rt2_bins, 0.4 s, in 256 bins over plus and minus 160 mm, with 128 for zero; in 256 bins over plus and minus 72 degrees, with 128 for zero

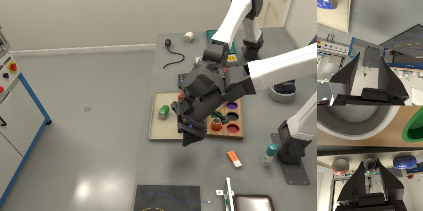R 383 88 25, 62 15 -77, -25 97 -2, 35. L 405 304 116, 69 18 -70, -26 96 -1, 51. Camera 393 754 707, 12 -70 -70, -99 -7 -10

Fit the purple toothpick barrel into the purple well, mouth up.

0 97 126 160 133 161 126 169 128 128 128 128 128 128 82
